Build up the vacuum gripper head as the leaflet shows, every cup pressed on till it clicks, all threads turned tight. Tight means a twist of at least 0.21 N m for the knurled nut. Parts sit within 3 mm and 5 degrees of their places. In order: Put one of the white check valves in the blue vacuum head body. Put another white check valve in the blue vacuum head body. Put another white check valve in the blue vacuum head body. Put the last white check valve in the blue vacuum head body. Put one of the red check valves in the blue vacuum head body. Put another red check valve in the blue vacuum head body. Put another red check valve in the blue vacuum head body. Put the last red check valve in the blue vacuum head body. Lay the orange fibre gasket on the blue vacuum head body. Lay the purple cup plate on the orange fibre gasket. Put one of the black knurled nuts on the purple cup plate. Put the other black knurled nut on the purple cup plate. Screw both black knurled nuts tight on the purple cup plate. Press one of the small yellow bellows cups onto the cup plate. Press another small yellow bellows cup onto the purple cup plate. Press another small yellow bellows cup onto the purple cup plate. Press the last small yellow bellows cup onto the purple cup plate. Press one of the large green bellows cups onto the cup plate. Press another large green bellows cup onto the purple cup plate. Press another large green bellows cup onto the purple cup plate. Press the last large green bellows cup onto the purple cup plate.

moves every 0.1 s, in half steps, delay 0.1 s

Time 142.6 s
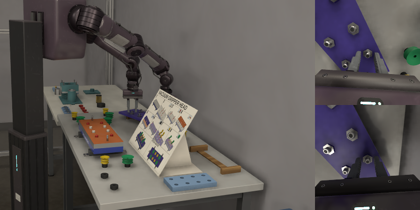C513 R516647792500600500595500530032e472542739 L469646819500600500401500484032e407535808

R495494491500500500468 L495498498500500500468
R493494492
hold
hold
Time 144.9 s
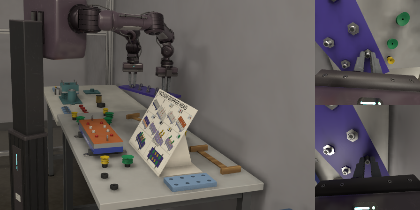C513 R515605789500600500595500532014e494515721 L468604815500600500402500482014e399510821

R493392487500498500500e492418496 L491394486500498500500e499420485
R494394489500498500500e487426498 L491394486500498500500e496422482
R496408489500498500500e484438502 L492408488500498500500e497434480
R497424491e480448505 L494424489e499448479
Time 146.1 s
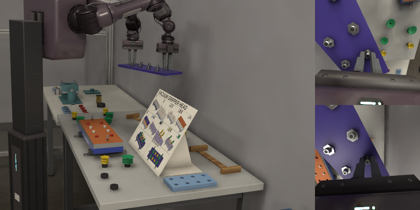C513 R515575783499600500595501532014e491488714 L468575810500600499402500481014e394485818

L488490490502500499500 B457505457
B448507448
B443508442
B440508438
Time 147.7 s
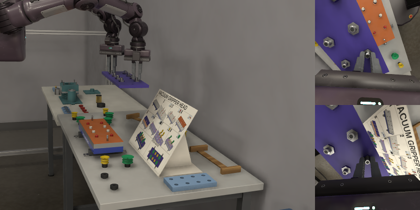C513 R479576693499600500600501490014e428488638 L447575736500600499403500523014e383485772

hold
hold
hold
hold
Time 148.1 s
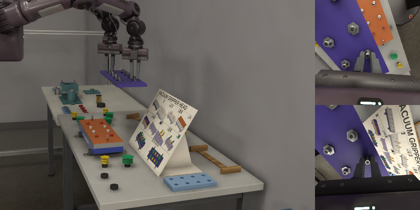C513 R477574691500600501600500490014e427488637 L445574734500600500403500523014e382485772

R495526504 L495526504
R491554505 L489556504
R489576506 L489576504
R489586506500498500500 L489586506500500500500
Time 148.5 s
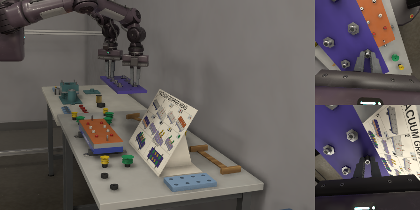C513 R478584692500600500600500490014e428492638 L445583735500600500403500523014e383489773

R490592508 L489594506
R491592510 L490594508500498500500
R490592508e504554530 L490592508e515552488
R490588508502498499500e503552531 L489590506
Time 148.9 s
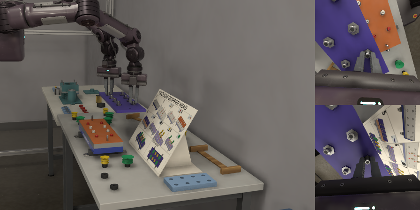C513 R477605694499600500600501491014e431503641 L444605737500600499402500522014e386501774

R491576505e501550532 L489578504
R491560505 L491562503
R492532503 L494532502
L494508500
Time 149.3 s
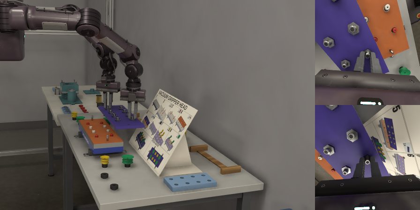C513 R476622695499600501600501491014e431513646 L443622738500600499402500522014e388511772

hold
hold
R496494499
hold
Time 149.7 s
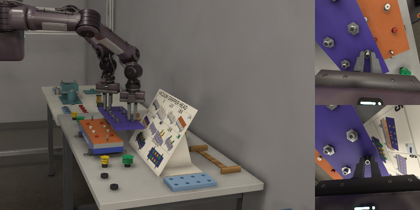C513 R475622695500600501600500491014e431514646 L442622738500600500402500522014e388512772

hold
hold
R494494500
hold
hold
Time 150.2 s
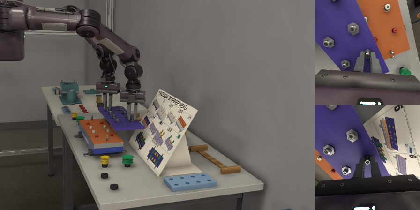C513 R476623695500600501600500491014e431514646 L443623738500600500402500522014e388512772

hold
R466494489500498500500 L468496488
R436494476 L436496474
R414496467502496499500 L413496465500498500500
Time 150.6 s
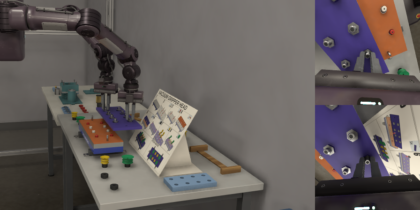C513 R471623694500600500600500492014e431514644 L438623736500600500402500522014e388511773

R408498463 L407498461
R423508470 L423510470500500500500
R449516482 L448518480
R475514494499498503500 L474514492
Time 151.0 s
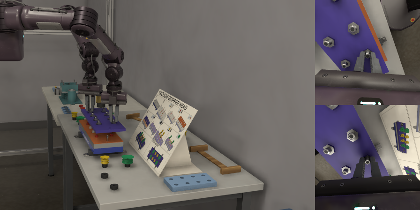C513 R454624686501600501600499493014e431512629 L421624728500600500402500520014e385512779

hold
hold
hold
L495494498
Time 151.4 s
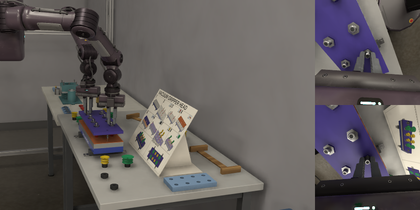C513 R453626686500600500600500493014e431513628 L420626728500600500402500520014e385514779

hold
R497496499 L497498499
R500502500 L500502500
R499506503 L498506501500500500500
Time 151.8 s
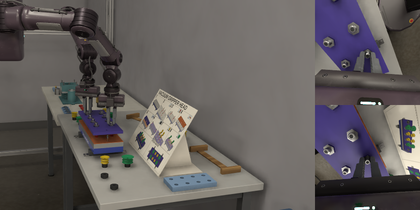C513 R453626686500600501600500493014e431513628 L420626728500600500402500520014e385514779

R496506501 L496508499
R496506501 L496508499499500498500
R496506501 L496506499
R496506499 L497506499
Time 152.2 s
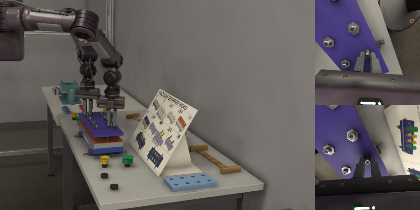C513 R453628686500600501600500494014e431515629 L420628728500600500402500520014e385515778

R496506499 L497508499
R496506501 L496506501
R496506501 L496506501
R496506501 L497506499
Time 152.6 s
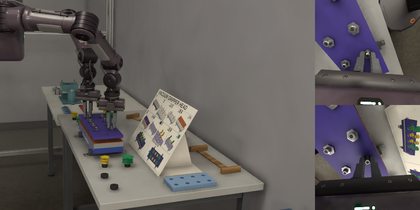C513 R453631686500600501600500494014e431516629 L420631728500600500402500520014e386517778

R496506501 L496508499
R496506501 L496506501
R496506501 L496510501
R496504501 L498510501
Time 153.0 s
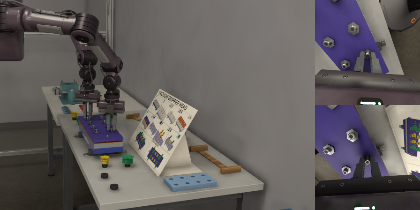C513 R453633686500600500600500493014e431518630 L420633728500600500402500520014e386518777

R496504501 L496508501
R496504499 L496506499
R496500499 L496502499
hold
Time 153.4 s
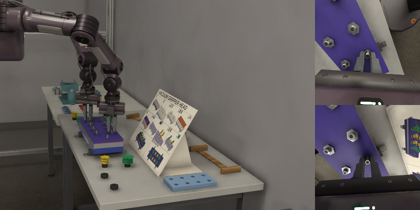C513 R453635686500600500600500494014e431519631 L420635728500600500402500520014e386520777

hold
R496498499 L496498499
R496498499500500500516 L496498499500500500516
hold
hold
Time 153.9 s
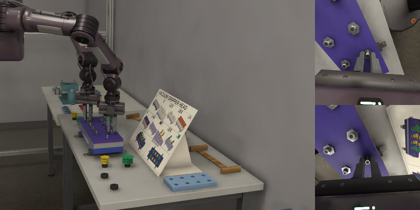C513 R453635686500600501600500494014e431519631 L420635728500600500402500520014e386520777

hold
hold
R498496501 L498498501
R498494501 L499496503
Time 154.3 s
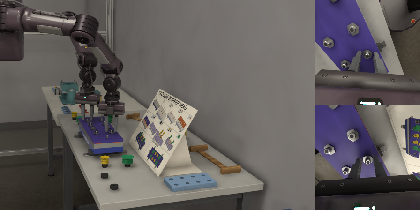C513 R453635686500600501600500494030e431519631 L419635728500600500402500520030e386520777

R498478501 L499480503
R497462497 L497462503
R498458477 L489456506
R498466452500502500518e494472460 L477462513
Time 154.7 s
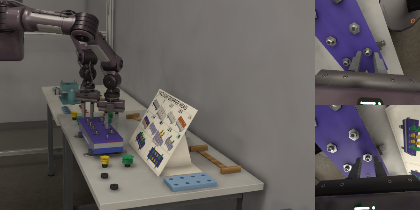C513 R453630686500600501600500494030e431517629 L420631728500600500402500520030e385517778

R498484422500504500500 L459476523e484478531
R497500401500504500500 L448488533e476482540
R496512393500506500500e469518413 L450496533e476492538
R498518393500506500500e462536412 L456500526e479496531
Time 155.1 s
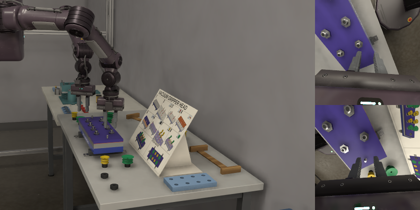C513 R453627670500600501600500491035e428512615 L412625733500600500402500520030e381512785

R497524391498504501500 L474500516
R500526392500504500500
R499526396500506500500
R496526395500506500500e461520450
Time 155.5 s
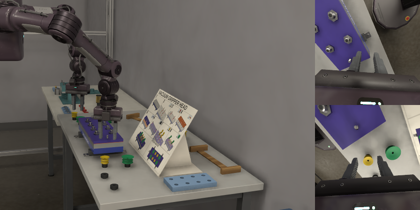C513 R453632645500600501599500487048e419517596 L406625736500600500402500520030e378512790

R497526397499506498500e463516456
R495528398
R499528413499504498500
R497528433500504500500
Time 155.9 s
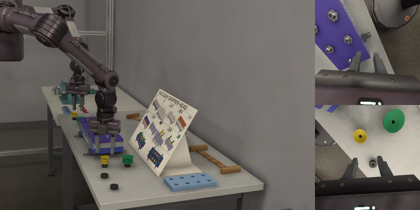C513 R453639622500600501599500484048e410519586 L406625736500600500402500520030e378512790

R497516463
R499504490
hold
hold
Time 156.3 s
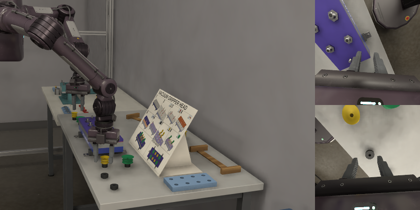C513 R454643612500600501598500482048e408520584 L406625736500600500402500520030e378512790

hold
hold
R501520496
R505544490
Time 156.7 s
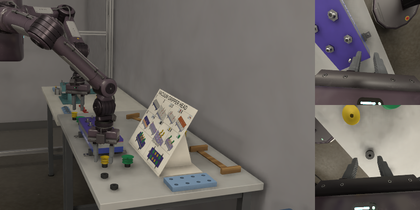C513 R453643612500600501598500482048e408520584 L406625736500600500402500520030e378512790

R503546490497500499500
R502538495
R499532498
R496526499
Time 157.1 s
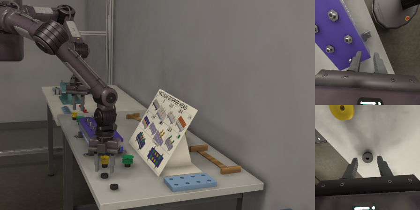C513 R455653610500600500598500482048e411525588 L406625736500600500402500520030e378512790

R496514501
hold
hold
R498496501500500500472
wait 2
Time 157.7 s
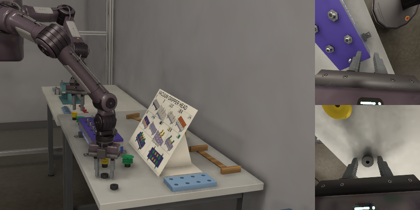C513 R455657610500600500598500482048e412528590 L406625736500600500402500520030e378512790

hold
hold
hold
hold
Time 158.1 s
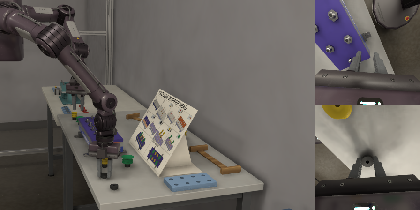C513 R455656610500600500598500482027e412528590 L406625736500600500402500520030e378512790

hold
R496480501
R497458503500500500490
R496446518e497470491
R495444538
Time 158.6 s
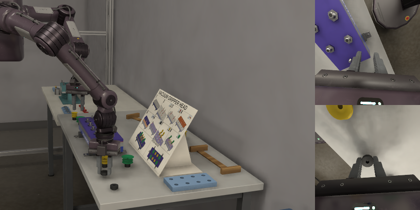C513 R455652610500600500598500482027e411525588 L406625736500600500402500520030e378512790

R494444560
R493446577
R494448583
R492450584
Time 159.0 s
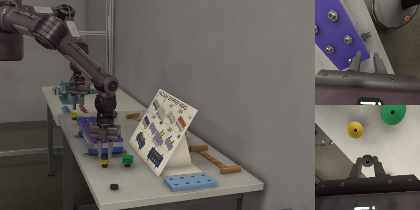C513 R454640623500600500598500482027e411520587 L406625736500600500402500520030e378512790

R491452588
R491454588e533488539
R491456588
R491458588
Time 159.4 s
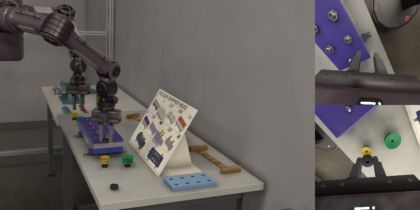C513 R453630642500600500598500482027e416518592 L406625736500600500402500520030e378512790

R492460590
R491466588
R492482573
R493496551e523498547
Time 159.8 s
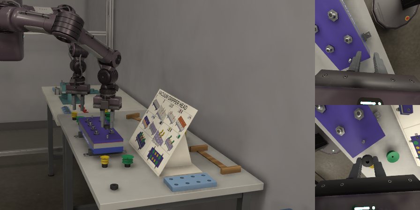C513 R451621661500600500598500482027e423516603 L406625736500600500402500520030e378512790

R495502527e512500528
hold
R497500499
hold
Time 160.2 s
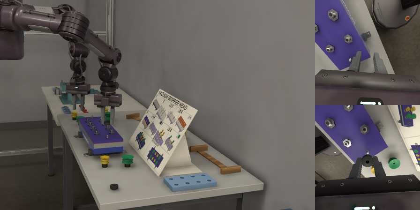C513 R451621668500600500598500482027e425516608 L406625737500600500402500520030e378511789

R498500501e500514500
R498518501e501518504
R497536499
R497540499
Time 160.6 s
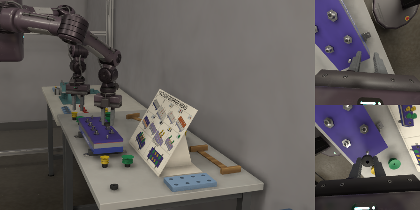C513 R451623668500600500598500482027e425519608 L406625736500600500402500520030e378512790

R497536497
R497520499
hold
hold
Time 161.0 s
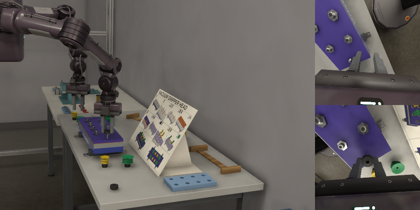C513 R451631668500600500598500482027e425522610 L406625736500600500402500520030e378512790

hold
R496500501
hold
R496504501
R496506501
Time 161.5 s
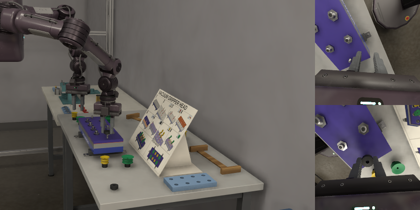C513 R451631668500600500598500482027e425522610 L406625736500600500402500520030e378512790

R498508501
R498510501
R496510501
R497510499
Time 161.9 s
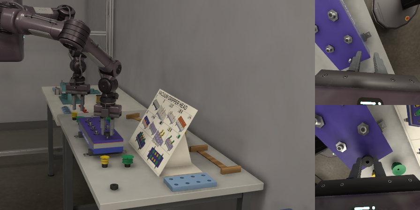C513 R451633668500600500598500482027e426524611 L406625736500600500402500520030e378512790

R497506499
R498498501
R496498499
hold
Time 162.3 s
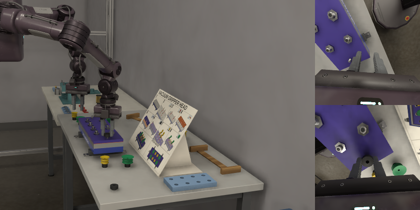C513 R451634668500600500598500482027e426524611 L406625736500600500402500520030e378512790

hold
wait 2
R496498499500500500513
hold
hold
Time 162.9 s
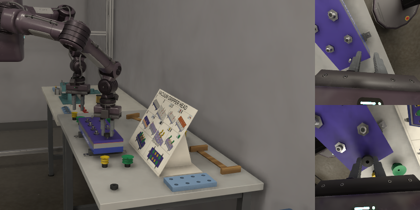C513 R451634668500600500598500482027e426524611 L406625736500600500402500520030e378512790

hold
hold
hold
hold
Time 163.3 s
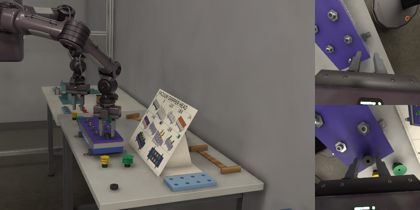C513 R450634668500600500598500482040e425524610 L406625736500600500402500520030e378512790

R498484501 L476488494
R498462501 L448474485
R501462480 L425462476
R504476452500500500508 L411456470
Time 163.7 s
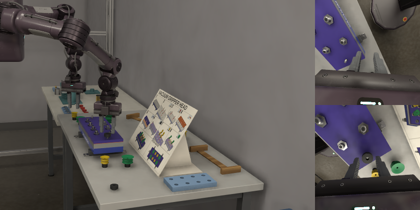C513 R451629667500600500598500482040e425522609 L399621734500600500402500520030e377511791

R509494425 L415458471e499482498
R516504409 L427466475
R518512402 L454480485
R516516401 L483492495
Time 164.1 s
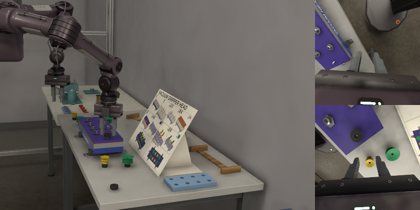C513 R454629650500600500598500482047e420520599 L382613728501600500402501520030e376507792

R514516404500498500500e471494461 L496498501
R515516405e477494470
R515514405e475498473
R514516404e477502476
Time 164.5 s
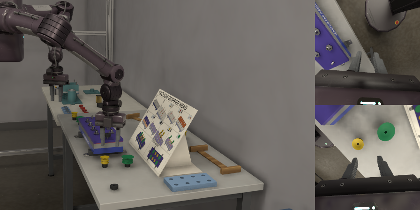C513 R458633628500600500598500483048e413519589 L382613728500600500402500520030e376507792

R514518404e484502485
R514518404e488504490
R515518405e494506496
R513522406
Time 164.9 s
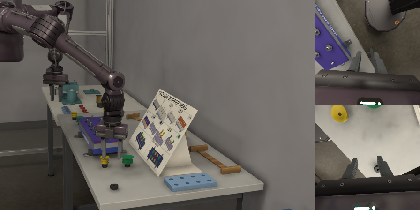C513 R462637606500600500598500483048e409520584 L382612728500600500402500520030e376507792

R513522417
R510522433
R505514460499500498500
R499504485
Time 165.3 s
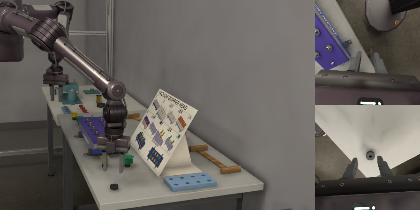C513 R465643589500600500598500483048e409522585 L382612728500600500402500520030e376507792

hold
hold
hold
hold
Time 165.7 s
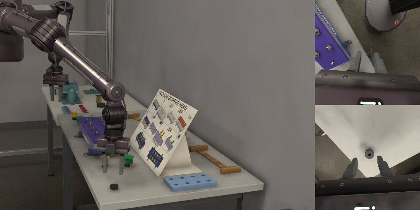C513 R465643588500600500598500483048e408523585 L381612728500600500402500520030e376507792

R499498503
L498500501
L498500501
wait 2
R499520498
